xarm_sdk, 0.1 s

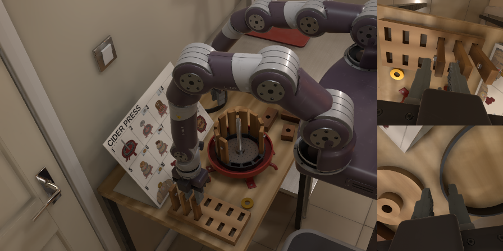R 568 -197 59, 0 1 -100, 91 -42 0, 25. L 390 276 143, 0 0 -100, 100 -1 0, 28. Base. Camera -87 859 1219, 43 -55 -72, -85 -51 -12
right.set_servo_cartesian([568.3, -197.5, 58.7, -179.9, -0.5, 65.2])
right.set_gripper_position(230)
left.set_servo_cartesian([390.2, 275.8, 143.1, -179.9, -0.1, 89.6])
left.set_gripper_position(251)
base.move(0.0, 0.0, 0.0)

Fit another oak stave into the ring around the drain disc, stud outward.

right.set_servo_cartesian([568.4, -197.4, 58.6, -179.8, -0.5, 65.2])
left.set_servo_cartesian([390.5, 276.2, 129.4, -180.1, -0.1, 89.6])
base.move(-0.1, 0.0, 0.0)
